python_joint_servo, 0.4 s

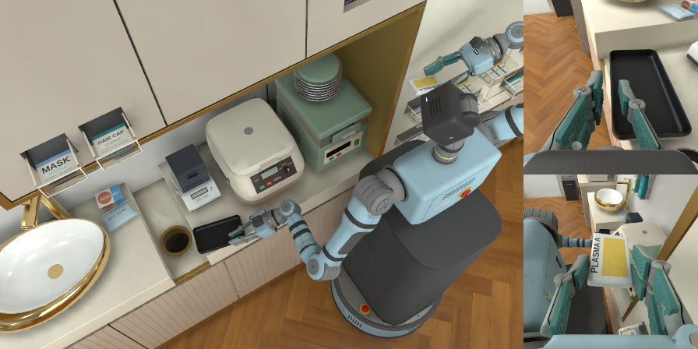R joints 35 142 131 28 56 -74, 207 -106 1326, 23 87 -43, 97 -23 4, 54. L joints -17 38 105 -29 -84 92, 286 575 828, 22 88 -42, 97 -24 -1, 20. Torso joints 329. Camera -365 711 2390, 46 -19 -87, -49 -87 -7
right.servo_j([0.609, 2.484, 2.293, 0.494, 0.974, -1.285])
right.gripper.move(0.054)
left.servo_j([-0.295, 0.669, 1.833, -0.504, -1.462, 1.610])
left.gripper.move(0.020)
torso.move(0.329)

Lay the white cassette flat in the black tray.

right.gripper.move(0.044)
left.servo_j([-0.259, 0.606, 1.766, -0.557, -1.433, 1.608])
